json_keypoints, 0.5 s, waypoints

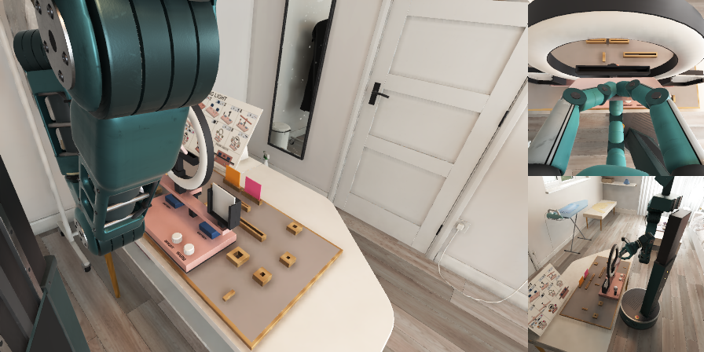R 101 374 356, 59 26 -76, 3 -96 -29, 3, tips 0 -6 152, 6 4 152, -14 8 152. Base. Camera 81 -257 595, 37 78 -51, 92 -37 11
{"arm": {"points": [30.0, 343.9, 448.0, 100.8, 385.6, 359.8, 101.6, 363.3, 353.0], "thumb": [0.0, -6.2, 152.3], "index": [6.2, 3.6, 151.8], "middle": [-14.4, 8.3, 152.4]}, "base": [0.0, 0.0, 0.000]}

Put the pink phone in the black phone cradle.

{"arm": {"points": [43.4, 350.3, 448.7, 112.1, 390.1, 358.2, 112.6, 371.0, 352.4], "thumb": [0.0, 6.9, 144.9], "index": [-8.9, -4.9, 141.6], "middle": [2.0, -1.8, 143.1]}, "base": [0.3, 0.0, 0.000]}
